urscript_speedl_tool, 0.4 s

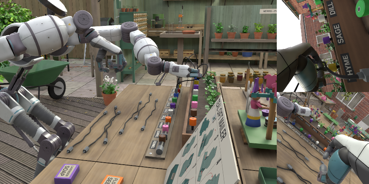R -122 262 1201, 0 100 -1, 100 0 -5, 9, tips 24 37 133, 26 80 135, 8 54 93. L 329 344 1478, 90 26 35, -41 23 89, 0, tips 21 -46 131, 27 -72 136, 9 -56 78. Base. Camera 499, 0 28 96, 100 1 0

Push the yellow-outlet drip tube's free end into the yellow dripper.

speedl(in_tool([0.000, 0.000, 0.000, 0.00, 0.00, 0.00]), a=5) # right
rq_move(236) # right
set_thumb([0.000, 0.000, 0.000]) # right
set_index([0.000, 0.000, 0.000]) # right
set_middle([0.000, 0.000, 0.000]) # right
speedl(in_tool([-0.018, -0.003, -0.005, 0.00, 0.00, 0.00]), a=5) # left
rq_move(255) # left
set_thumb([0.000, 0.000, 0.000]) # left
set_index([0.000, 0.000, 0.000]) # left
set_middle([0.000, 0.000, 0.000]) # left
set_base([0.000, 0.000, 0.000])
